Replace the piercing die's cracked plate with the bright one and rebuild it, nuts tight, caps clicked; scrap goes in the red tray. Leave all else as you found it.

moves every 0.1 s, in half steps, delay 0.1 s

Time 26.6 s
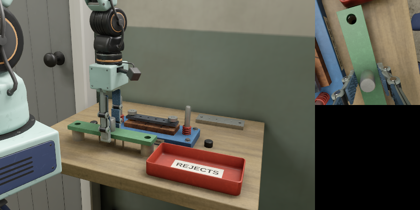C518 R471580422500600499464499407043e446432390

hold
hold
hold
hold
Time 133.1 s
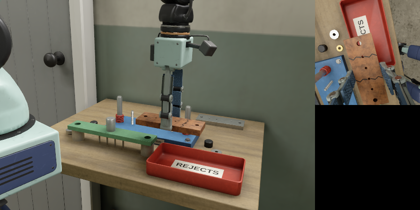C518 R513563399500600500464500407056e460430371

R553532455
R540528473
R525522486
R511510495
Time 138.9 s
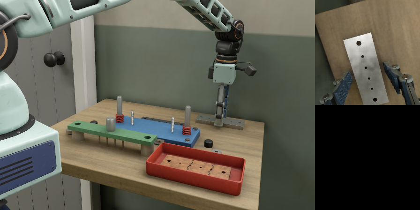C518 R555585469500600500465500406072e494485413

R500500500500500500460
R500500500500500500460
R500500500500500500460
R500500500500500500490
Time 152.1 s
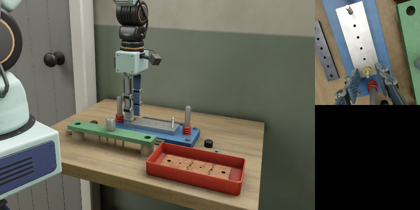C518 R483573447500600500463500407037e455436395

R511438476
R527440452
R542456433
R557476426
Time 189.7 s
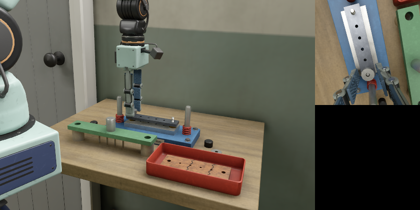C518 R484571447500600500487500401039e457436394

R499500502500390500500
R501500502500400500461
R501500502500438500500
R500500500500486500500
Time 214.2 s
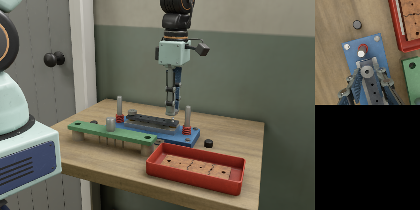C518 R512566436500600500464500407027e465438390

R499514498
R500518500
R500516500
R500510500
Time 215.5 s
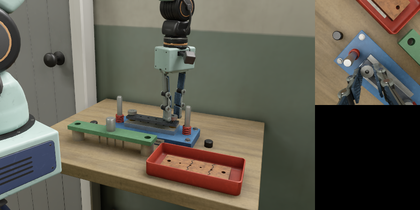C518 R513570436500600500411500454026e463440397

R502502499500554500500
R500502500500512500512
R500502500500456500500
R498502499500412500500
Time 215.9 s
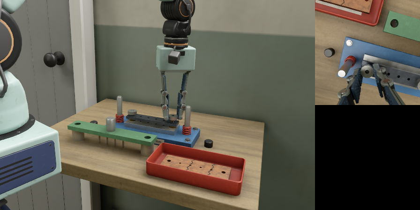C518 R513570436500600500402500479030e462440397

R498500499500394500500
R498500499500390500500
R499500498500390500500
R499500498500390500500
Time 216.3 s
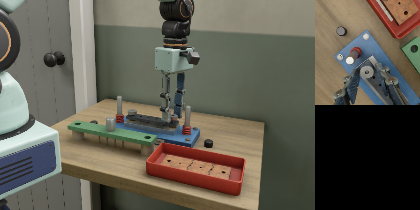C518 R512571436500600500447500415039e466439392

R499500498500390500500
R501500498498390501500
R501500498498392501500
R501500498500398500462e523502472
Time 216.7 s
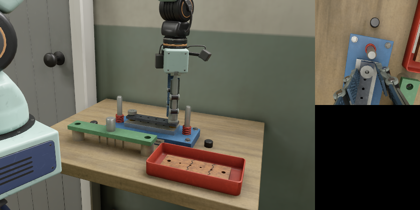C518 R512570436500600500528500404039e470439388

R499498498500438500500
R500498500500486500500
R499500502500542500500
R501500502500588500500
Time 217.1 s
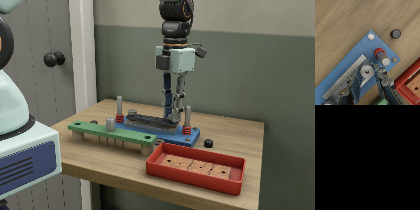C518 R512570435500600500557500418027e472440386

R501498502500608500500
R501498502502612499500
R501498502502610499500
R501498502502608499500
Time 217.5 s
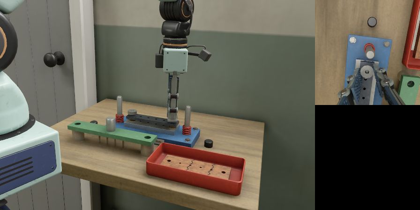C518 R512570436500600500480500402027e467439392

R502498501502608499500
R502498501502608499500
R502498501501610498500
R502498499499602498500e484500515
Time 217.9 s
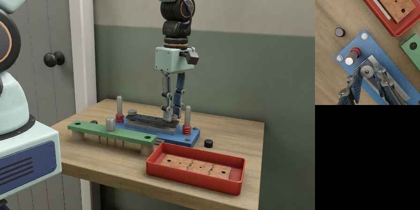C518 R513570436499600500414499449027e463440397

R502498499499564498500
R499498498501516498512
R499498498499456498500
R498498499499412498500
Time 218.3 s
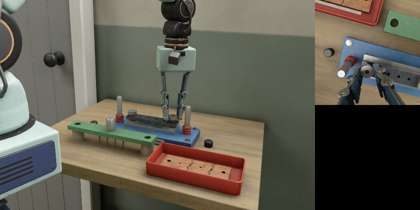C518 R513571436500600500402500479031e462440397

R498500499500392500500
R498500499500392500500
R499500498500390500500
R499500498498390501500
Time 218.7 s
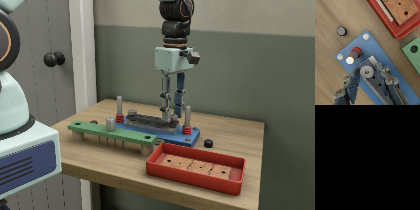C518 R512570436500600500447501415039e466439392

R499500498498392501500
R499500498500392500500
R501500496500392500500
R501500498500398500462
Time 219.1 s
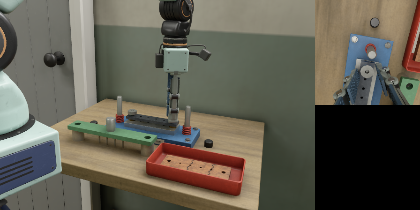C518 R512570436500600500527500404039e470439387

R500502500500436500500
R500502500500486500500
R498500501500542500500
R499500502500588500500
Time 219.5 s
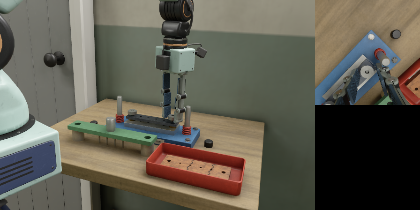C518 R512570435500600500557500418039e471439387

R499500502500606500500e484500517
R501500502500610500500
R501500502500610500500
R501500502500608500500
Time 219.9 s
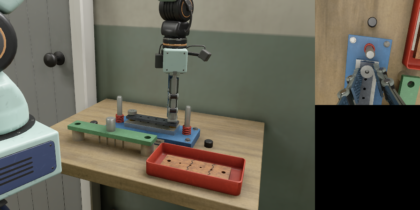C518 R512570436500600500480500402027e467439391

R502498501502608499500
R502498501502608499500
R502498501502610499500
R502498499499602498500
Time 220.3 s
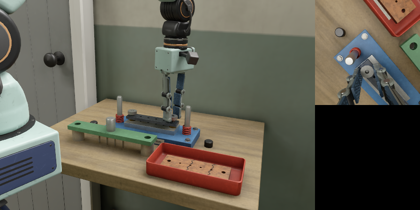C518 R513570436499600500414500448027e463440396

R502498499499564498500
R499498498499514498512
R499498498500458500500
R498498499500412500500
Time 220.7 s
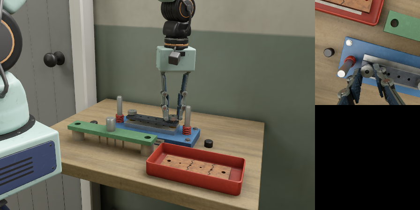C518 R513570436500600500402500478030e462440397

R498500499500394500500
R498500499500392500500
R499500498500392500500e523496472
R499500498500392500500
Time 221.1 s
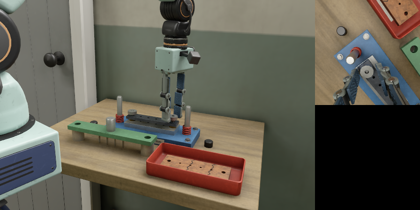C518 R512570436500600500447500415039e466439392

R499500498500390500500
R499500498500392500500
R501500498500392500500
R501502498500400500461
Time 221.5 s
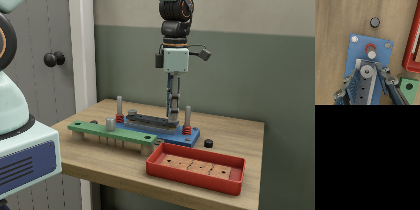C518 R512570436500600500527500404039e471439387

R501502498500436500500
R500500500500484500500
R499500502500544500500
R498500501500590500500
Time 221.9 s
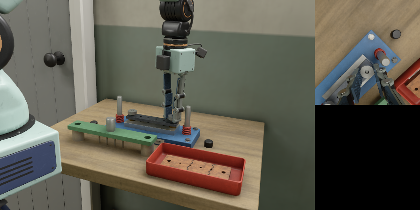C518 R512570435500600500557500418026e471439387

R499500502500606500500
R501500502500608500500
R501500502500608500500e484500517
R501500502502610499500
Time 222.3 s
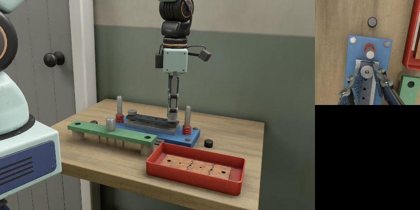C518 R512571436500600500480500402025e467439392

R501500502502610499500
R502500501500608500500
R502500501502608499500
R502500499502600499500
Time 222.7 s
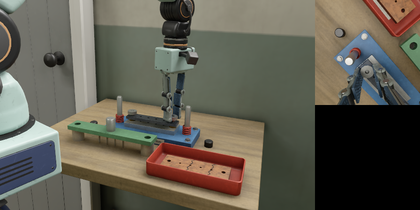C518 R513571436500600500414500449025e463440396

R502498499500564500500
hold
hold
hold
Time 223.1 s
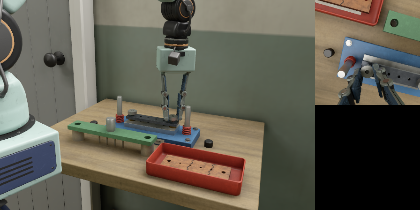C518 R513571436500600500401500485025e461440398

hold
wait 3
R499498498500454500514
R499498498499408498500
R499498498499394498500
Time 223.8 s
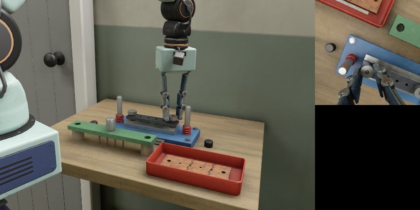C518 R513570436500600500412500452037e463440396

R498500499498392501500
R498500499498392501500
R499500498500392500500
R499500498500392500500e525500472
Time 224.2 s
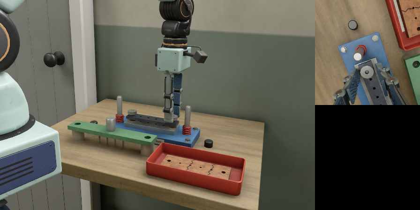C518 R512570436500600500476500403039e467439391

R499500496498392501500
R501500496498392501500
R501500498501398502461
R500500500501438502500
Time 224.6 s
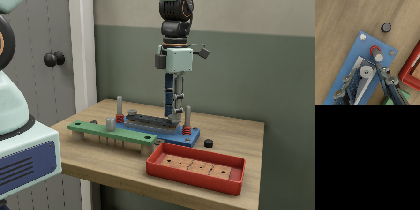C518 R512570435500600500554500416039e472439386

R500500500500486500500
R498500501500542500500
R500500500500588500500
R500500500500606500500
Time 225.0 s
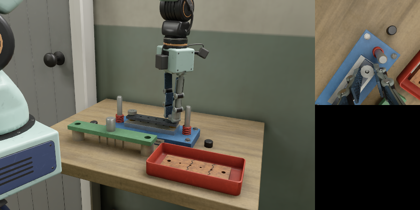C518 R512570436500600500533500405027e470439387

R501500502500612500500
R501500502500610500500
R502500501500610500500
R502500499500610500500
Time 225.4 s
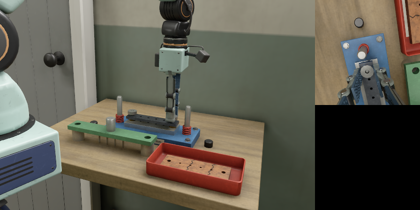C518 R512570436500600500451500413027e466440393

R502500499500608500500
R502500499500608500500e484502517
R502500499499600498500
R502500499499564498500
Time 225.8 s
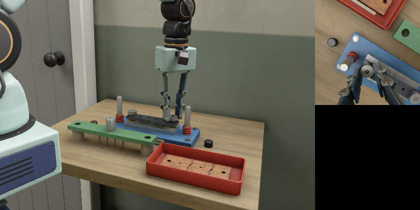C518 R513570436500600500403500476027e462440397

R501500498500514500512
R499500498500458500500
R498500499499412498500
R498500499499394498500
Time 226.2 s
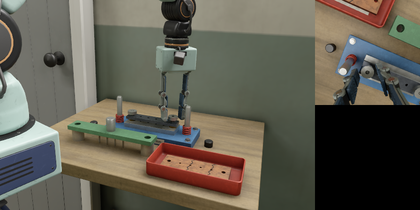C518 R513570436500600500412500453039e463440396

R498500499500390500500
R500500500500390500500
R499500498500390500500
R499500498500392500500
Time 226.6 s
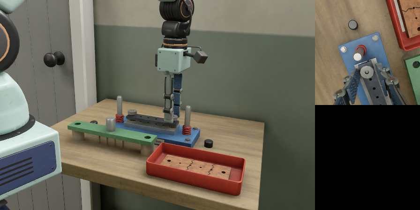C518 R512570436500600500477500403039e467439391

R499500498498392501500
R501500498498392501500e525502474
R501500498500400500461
R501500498500438500500
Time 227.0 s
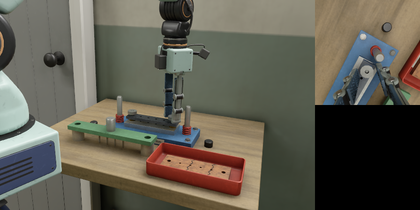C518 R513570435500600500554500416037e472440386

R500500500500486500500
R500500500500542500500
R500500500500588500500
R501500502500608500500
